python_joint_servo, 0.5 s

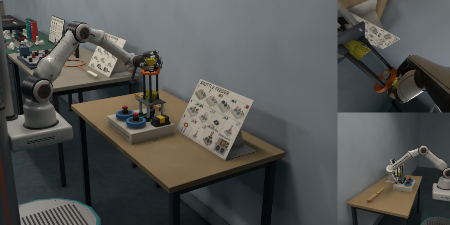R joints -17 42 85 -143 136 -25, 624 -103 349, -53 -81 26, 84 -55 -1, 14, tips 21 42 177, 21 93 178, 9 62 97, -14 59 86, -30 57 78. Torso joints 444. Base. Camera -409 -1990 875, 49 80 -35, 86 -52 0
arm.servo_j([-0.298, 0.725, 1.489, -2.502, 2.370, -0.445])
arm.gripper.move(0.014)
arm.move_thumb(0.021, 0.042, 0.177)
arm.move_index(0.021, 0.093, 0.178)
arm.move_middle(0.009, 0.062, 0.097)
arm.move_ring(-0.014, 0.059, 0.086)
arm.move_little(-0.030, 0.057, 0.078)
torso.move(0.444)
base.move(0.000, 0.000, 0.000)

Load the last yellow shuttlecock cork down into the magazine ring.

arm.gripper.move(0.048)
arm.move_thumb(0.021, 0.019, 0.177)
arm.move_index(0.021, 0.114, 0.178)
arm.move_middle(0.008, 0.062, 0.105)
arm.move_ring(-0.014, 0.057, 0.093)
arm.move_little(-0.030, 0.055, 0.083)
